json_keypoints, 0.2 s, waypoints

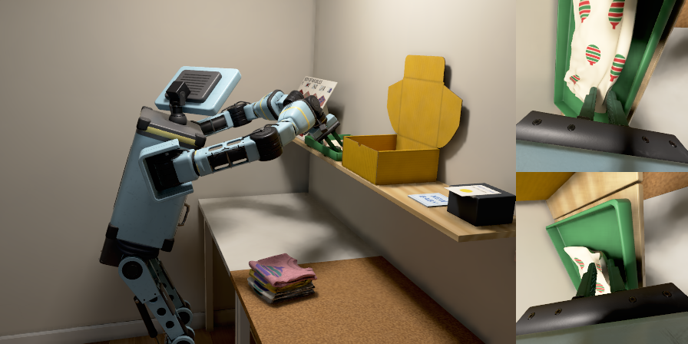R 690 -84 1242, 64 7 -77, -77 -4 -64, 20. L 678 68 1241, 64 -1 -77, -77 -6 -64, 20. Base. Camera 24 -1910 1636, 18 95 -25, 98 -18 1
{"right": {"points": [613.3, -91.8, 1334.0, 705.2, -82.8, 1254.7, 674.1, -84.6, 1228.9]}, "left": {"points": [601.0, 69.1, 1333.5, 662.6, 66.5, 1228.6, 693.3, 68.9, 1254.3]}, "base": [0.0, 0.0, 0.000]}

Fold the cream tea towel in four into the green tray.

{"right": {"points": [613.3, -91.9, 1336.0, 705.2, -82.9, 1256.7, 674.1, -84.6, 1230.8]}, "left": {"points": [601.0, 69.0, 1335.5, 662.6, 66.6, 1230.6, 693.3, 68.8, 1256.3]}, "base": [-0.1, 0.0, 0.000]}
